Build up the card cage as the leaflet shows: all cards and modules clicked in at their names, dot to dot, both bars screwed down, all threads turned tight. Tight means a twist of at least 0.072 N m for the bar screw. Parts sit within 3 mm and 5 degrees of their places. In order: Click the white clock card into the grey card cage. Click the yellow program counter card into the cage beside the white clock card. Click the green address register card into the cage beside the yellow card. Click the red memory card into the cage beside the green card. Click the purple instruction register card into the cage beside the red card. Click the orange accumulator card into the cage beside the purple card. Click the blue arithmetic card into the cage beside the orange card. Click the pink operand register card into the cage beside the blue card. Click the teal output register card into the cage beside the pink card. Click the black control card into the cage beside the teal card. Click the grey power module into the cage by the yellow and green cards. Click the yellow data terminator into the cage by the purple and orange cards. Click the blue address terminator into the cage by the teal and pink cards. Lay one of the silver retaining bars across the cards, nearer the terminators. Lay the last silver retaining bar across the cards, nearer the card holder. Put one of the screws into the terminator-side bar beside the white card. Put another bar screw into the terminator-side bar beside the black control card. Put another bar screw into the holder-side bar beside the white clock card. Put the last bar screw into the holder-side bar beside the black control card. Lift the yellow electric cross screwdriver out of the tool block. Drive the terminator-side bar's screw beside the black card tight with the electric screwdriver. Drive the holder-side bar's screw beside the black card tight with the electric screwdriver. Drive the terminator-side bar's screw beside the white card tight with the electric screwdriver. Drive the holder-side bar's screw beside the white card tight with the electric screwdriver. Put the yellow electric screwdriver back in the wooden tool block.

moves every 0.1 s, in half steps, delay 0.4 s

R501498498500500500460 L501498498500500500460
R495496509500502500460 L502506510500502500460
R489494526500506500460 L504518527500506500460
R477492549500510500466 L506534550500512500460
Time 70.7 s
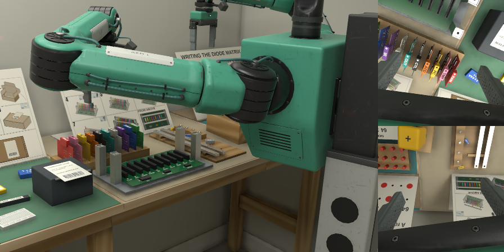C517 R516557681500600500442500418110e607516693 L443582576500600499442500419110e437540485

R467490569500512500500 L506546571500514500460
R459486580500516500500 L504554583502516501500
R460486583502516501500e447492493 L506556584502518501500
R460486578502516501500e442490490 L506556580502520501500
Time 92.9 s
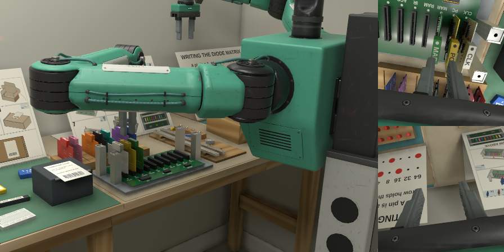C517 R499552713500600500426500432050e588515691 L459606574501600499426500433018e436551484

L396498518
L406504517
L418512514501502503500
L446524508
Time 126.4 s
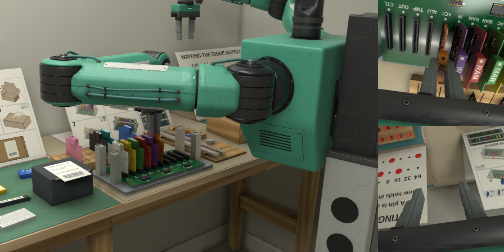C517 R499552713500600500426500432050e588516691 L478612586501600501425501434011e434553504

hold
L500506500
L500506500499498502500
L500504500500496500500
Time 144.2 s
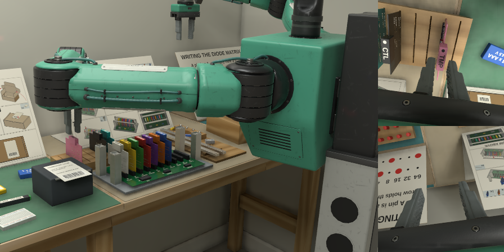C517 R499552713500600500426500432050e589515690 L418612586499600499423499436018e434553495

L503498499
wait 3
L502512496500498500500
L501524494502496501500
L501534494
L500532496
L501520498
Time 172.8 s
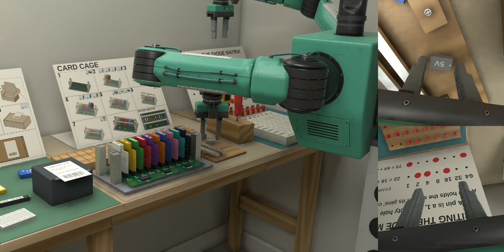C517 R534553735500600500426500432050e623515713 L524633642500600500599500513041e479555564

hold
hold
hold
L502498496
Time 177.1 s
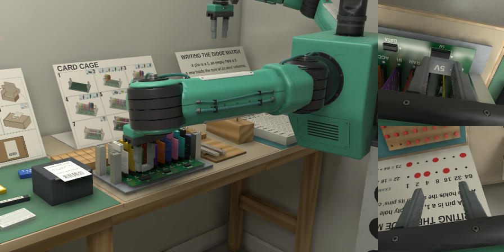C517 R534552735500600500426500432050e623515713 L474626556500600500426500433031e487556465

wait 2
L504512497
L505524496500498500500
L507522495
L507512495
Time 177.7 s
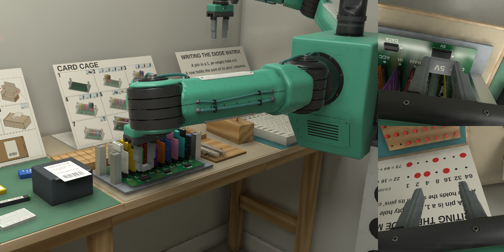C517 R534553735500600500426500432050e623515713 L474626556500600500426500433031e487556465

L505508496
L504508497
hold
hold
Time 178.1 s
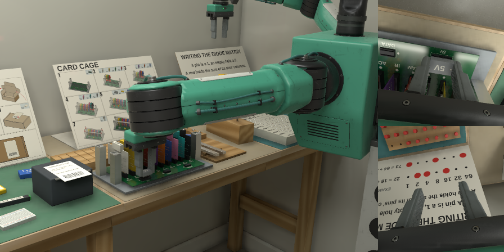C517 R534553735500600500426500432050e623515713 L475630555500600500426500433031e487557465

L500500500
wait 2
L499500502
L498500504
L497500505
L497502505
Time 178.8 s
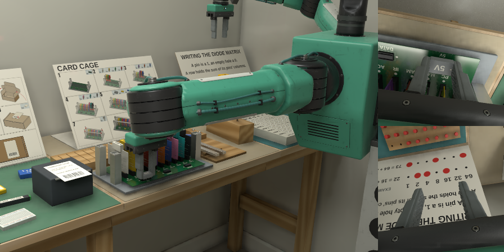C517 R534552735500600500426500432050e623515713 L475631555501600500426501433031e487557465

L498504504499500502500
L500506500
hold
hold
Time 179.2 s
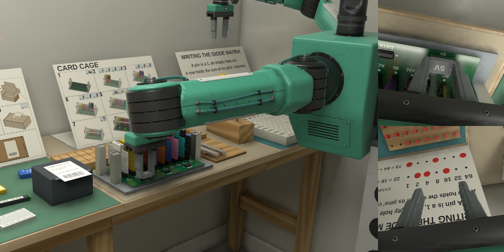C517 R534552735500600500426500432050e623515713 L475631555501600500426500432031e487557465

L501508498
L501514498
L501522498
L501528498
L501530498
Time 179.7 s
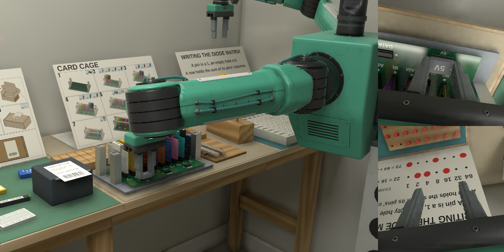C517 R534552735500600500426500432050e623515713 L475632556500600500426500433031e486557466

L503526499
L503512499
L503500499
L503496499
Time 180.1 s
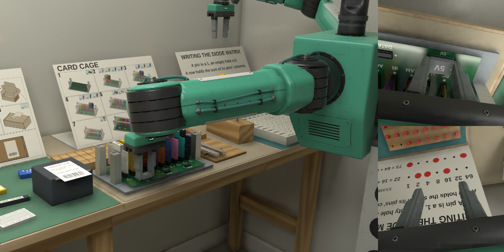C517 R534552735500600500426500432050e623515713 L475632556500600500426500433031e486558466

hold
hold
hold
L503496499500500500510
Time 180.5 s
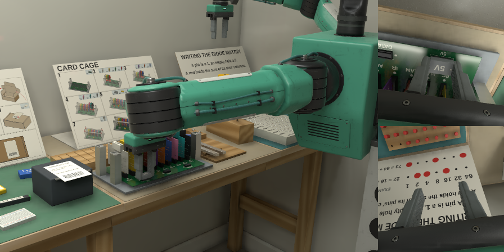C517 R533553735500600500426500432050e623515713 L475632556500600500426500433031e486558466

L503496499500500500507
L501494498
L501476498e497486501
L502452501500498500500
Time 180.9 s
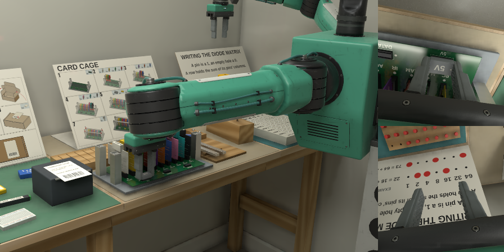C517 R534552735500600500426500432050e623515713 L475632556500600500426500433032e486558466

L503422504500496500500
L506404510500494500493
L509406534500494500500
L511424562500494500500
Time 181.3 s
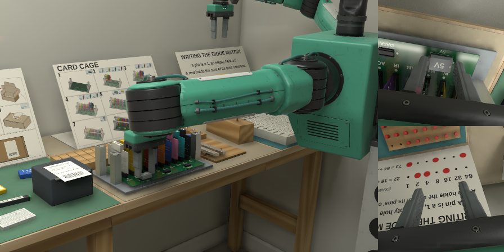C517 R534552735500600500426500432050e623515713 L475629556500600499426500432038e487557466

L513454588500494500500
L518478601500494500500e451482603
L518492608500494500500e455480614
L518496608500494500500
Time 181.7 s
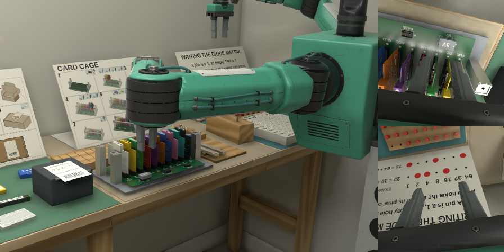C517 R534552735500600500426500432050e623515713 L476610561500600500429500429031e486552467

L519498607500494500500
L519498607502494501500
L518500604502494501500
L518500606503494499500
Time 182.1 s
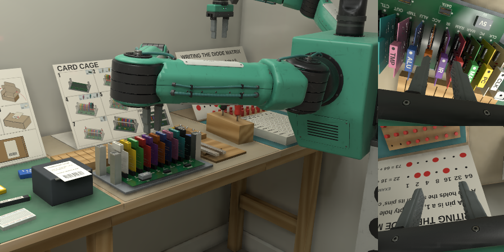C517 R534553735500600500426500432050e623515713 L478606582500600499432499426031e476548487

L518498606e497494611
L518496604502496501500
L518496606502494501500
L518500606502494501500
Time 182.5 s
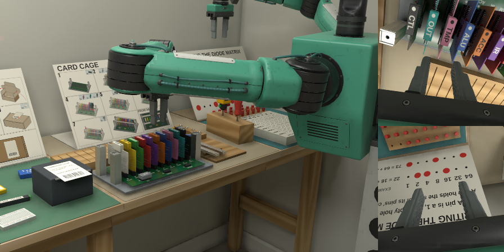C517 R534552735500600500426500432050e623515713 L481606605500600499436499423031e470547510

L516498605502494501500
L516498605502494501500
L517498603502494501500
L517498603502494501500
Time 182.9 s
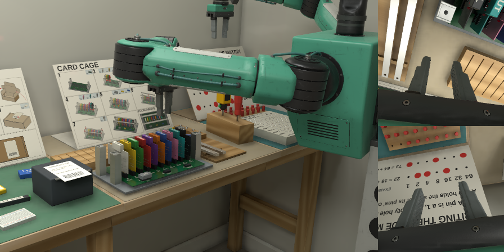C517 R534553735500600500426500432050e623515713 L484606628501600500439500421031e470546533

L516498605502494501500
L516502605502494501500
L516522596502494501500
L512544582502494501500
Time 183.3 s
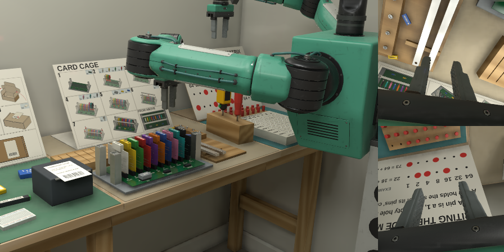C517 R534553735500600500426500432050e623515713 L487606651500600500442500418031e476547556

L506572555502494501500
L501586528502494501500
L499578506
L498556499502498501500
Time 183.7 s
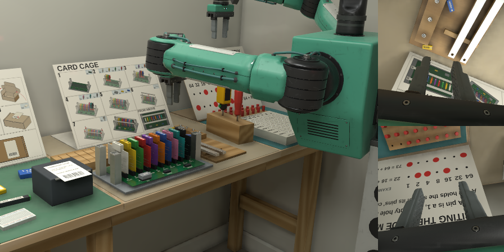C517 R534553735500600500426500432050e624515713 L491611675501600500447500416031e489551582

L499528497
hold
hold
hold
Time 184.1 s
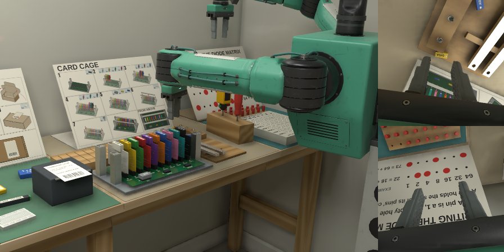C517 R534553735500600500426500432050e623515713 L491626679500600500449500414031e493558586

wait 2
L500498496
L498498495
hold
L500498496
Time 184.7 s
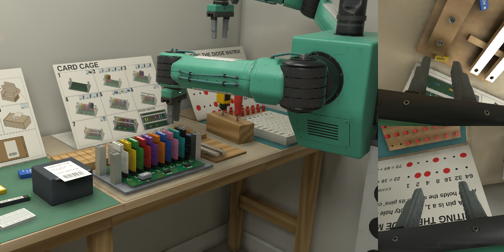C517 R534553735500600500426500432050e624515713 L491628679500600500449500414031e493560586

hold
hold
L498504499500498500500
L495512502
L497514501
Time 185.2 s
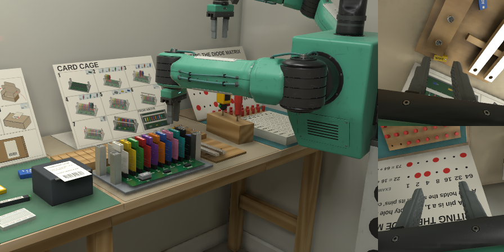C517 R534553735500600500426500432050e623515713 L491628678500600500449500414031e493560586

L501512498
L501518498
L499524497
L500516496
L500504496
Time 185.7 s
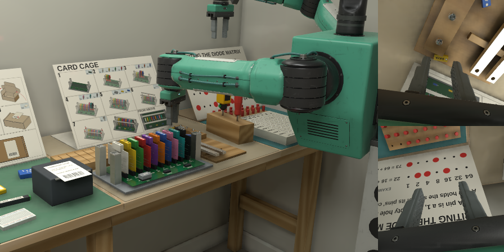C517 R534553735500600500426500432050e623515713 L490631679500600500450500413031e493562586

hold
L501498498500500500470
hold
hold
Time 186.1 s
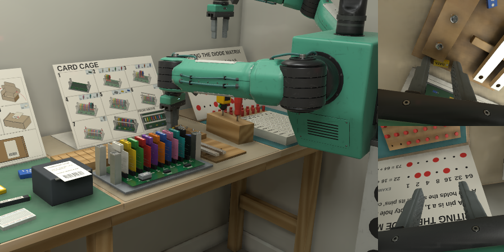C517 R534553735500600500426500432050e623515713 L490635679500600500450500414031e494564587

hold
L502494496
L502474496
L500446496500502500500
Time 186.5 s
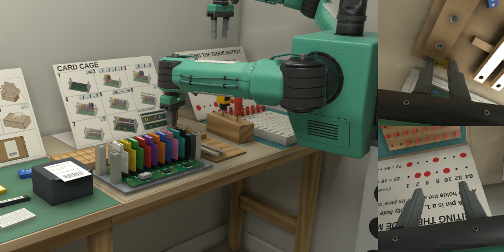C517 R534553735500600500426500432050e623515713 L490635679500600500450500414020e494564587

L501416494500504500500
L501400489500506500500
L501398467500508500500
L499414441500508500500e463446449
L497442413500508500500e449460424
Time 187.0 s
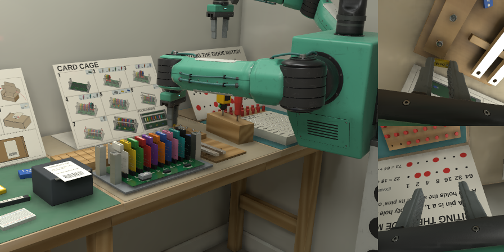C517 R534553735500600500426500432050e623515713 L490629679500600500449500414020e493561586

L497472393498508499500
L498490386498508499500
L497498384498508499500
L499500385498508499500
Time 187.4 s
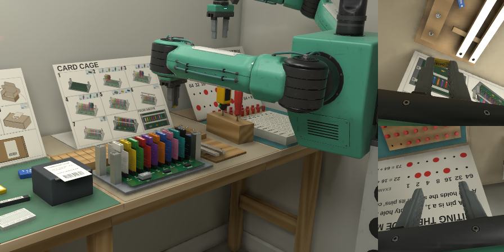C517 R534553735500600500426500432050e623515713 L490610673500600500445500416020e488549579

L499502385499506497500
L499502385499506497500
L497502384498508499500
L497500384498508499500
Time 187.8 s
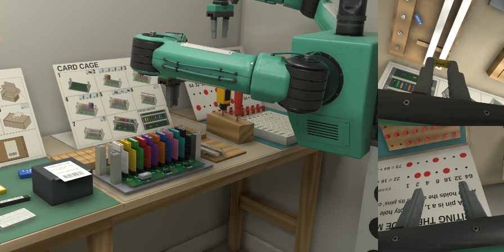C517 R534553735500600500426500432050e623515713 L490606650499600500440500420020e477546558

L497500384500506500500e490498392
L497502384500506500500
L497502384498508499500
L499502385498508499500
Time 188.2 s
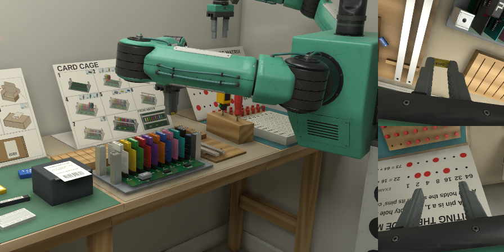C517 R534553735500600500426500432050e624515713 L490606627500600500436500423020e471546536

L498500386498506499500
L499502385498508499500
L499508389498508499500
L499526405498508499500e531512406
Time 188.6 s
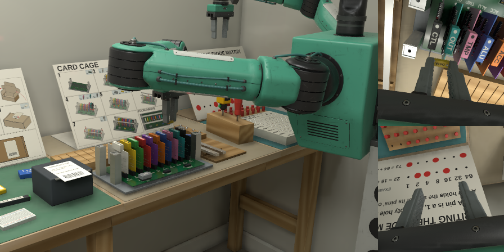C517 R534552735500600500426500432050e623515713 L489606600500600500432500427020e471547506

L498546425500506500500
L499572459500504500500
L500588487
L500580500
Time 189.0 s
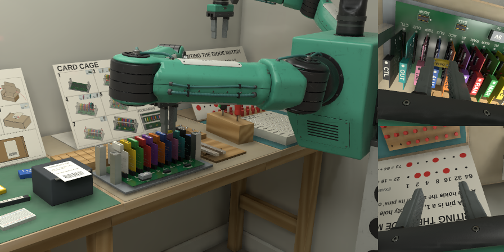C517 R534552735500600500426500432050e623515713 L489607580500600500428500430020e475549488

L502558501
L503528499
hold
L501498498
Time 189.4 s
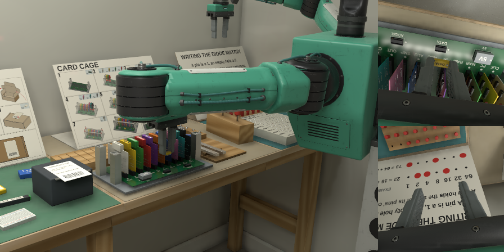C517 R534552735500600500426500432050e623515713 L489621569501600500426500433020e479554478

hold
hold
hold
L502498501
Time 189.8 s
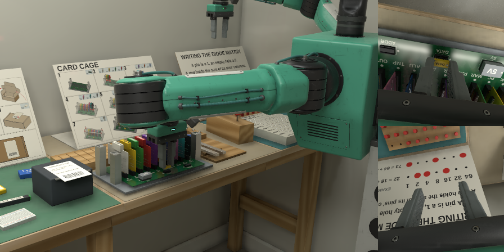C517 R534552735500600500426500432050e623515713 L489629569500600500426500433020e479557479

L503498504
hold
hold
hold
L503504495
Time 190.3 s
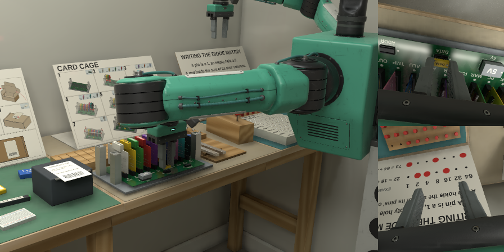C517 R534552735500600500426500432050e623515713 L489629570500600500426500433020e479557479

L505510494
L505512494498502499500
L504508497
L501506498
hold
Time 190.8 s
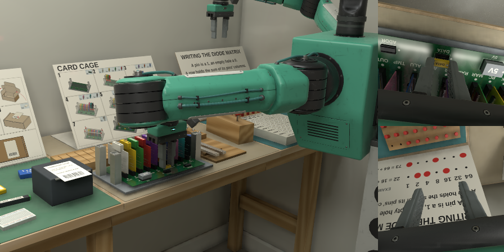C517 R534553735500600500426500432050e623515713 L489630569500600500426500433020e479558479

hold
L500506500
L499504502
L496504503
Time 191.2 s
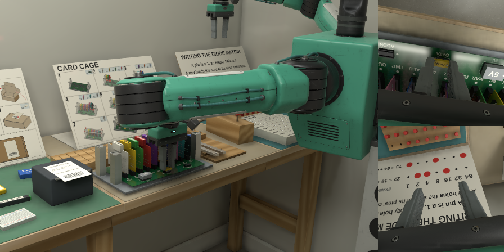C517 R534552735500600500426500432050e623515713 L490630569501600499425500433020e479558479

L495504504
L499506502
L503504499501500503500
hold
hold
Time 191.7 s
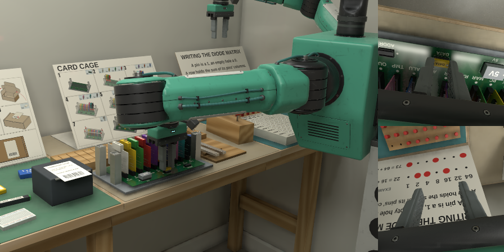C517 R534552735500600500426500432050e623515713 L489630569501600499425500433020e479558480

L501510498
L501516498
L501524498e497504505
L501528498e496504512
